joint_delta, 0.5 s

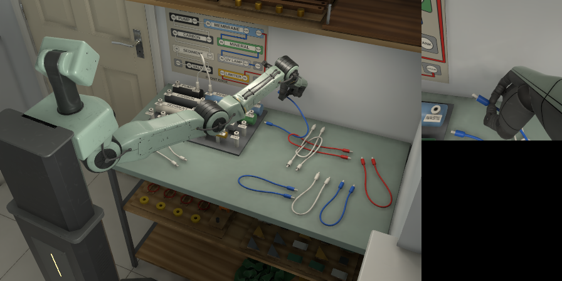R joints 26 73 35 16 -75 -3, 868 -291 139, 3 25 -97, 95 -31 -6, 0, tips 23 46 129, 26 63 130, 8 54 76, -13 52 68. Torso joints 480. Base. Camera -627 -809 1249, 65 39 -65, 48 -88 -4

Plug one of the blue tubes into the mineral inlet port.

R500496500500504499500t501511494i502490494m500500500r500500500 T552 B500500500
